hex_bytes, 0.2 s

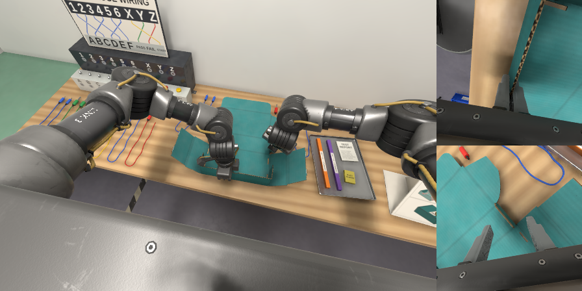R 232 639 410, 20 88 44, 77 13 -62, 57. L 42 701 301, 14 99 -2, 19 -1 98, 3. Base. Camera 743, 0 85 53, 100 0 0

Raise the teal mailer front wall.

8647D38126BF6D6B3B687800800800800800800FDD800800800
